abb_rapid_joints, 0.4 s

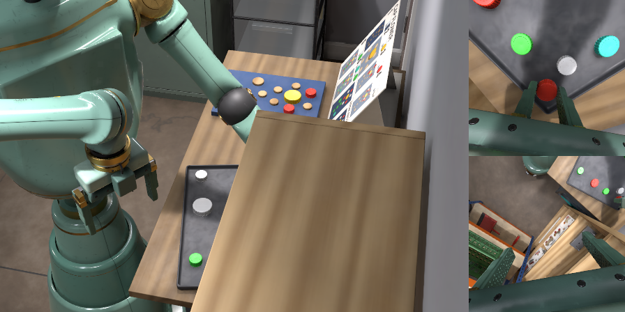R joints 123 20 -108 82 -95 106 -157, 482 -93 478, 0 0 -100, 0 100 0, 110. L joints 40 19 -27 53 62 -100 40, 523 304 51, 0 0 -100, -1 100 0, 32. Torso joints 458. Base. Camera 1225 -389 1348, -58 42 -70, 61 79 -3
T_ROB_R: MoveAbsJ [122.7,19.8,-107.9,81.8,-94.8,106.4,-156.8], vmax, fine, tool0;
T_ROB_R: g_MoveTo 110.0;
T_ROB_L: MoveAbsJ [40.2,19.3,-27.4,53.0,62.1,-100.0,40.0], vmax, fine, tool0;
T_ROB_L: g_MoveTo 32.0;
Set_torso [457.6];
Set_base [0.0,0.0,0.0];

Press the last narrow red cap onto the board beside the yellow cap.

T_ROB_L: MoveAbsJ [27.8,29.5,-20.5,77.8,73.4,-115.4,52.7], vmax, fine, tool0;
T_ROB_L: g_MoveTo 0.0;
